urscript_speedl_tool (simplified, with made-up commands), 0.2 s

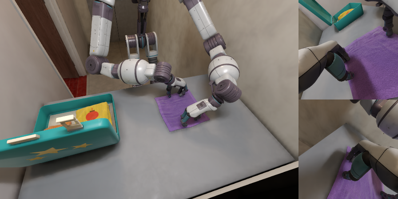R 178 659 609, 0 100 0, 95 0 31, 50, tips 21 23 153, 30 93 154, 6 93 154. L 243 661 411, 0 100 1, 95 0 31, 51, tips 21 -22 153, 30 -93 155, 6 -94 155. Base. Camera 690, 1 76 65, 100 -2 0

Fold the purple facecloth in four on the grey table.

right: speedl(in_tool([0.002, -0.006, 0.027, -0.04, -0.01, 0.00]), a=5)
right: rq_move(147)
right: set_thumb([0.000, 0.000, 0.000])
right: set_index([0.000, 0.000, 0.000])
right: set_middle([0.000, 0.000, 0.000])
left: speedl(in_tool([-0.002, -0.014, 0.027, 0.05, -0.03, 0.00]), a=5)
left: rq_move(146)
left: set_thumb([0.000, 0.000, 0.000])
left: set_index([0.000, 0.000, 0.000])
left: set_middle([0.000, 0.000, 0.000])
set_base([0.000, 0.000, 0.00])
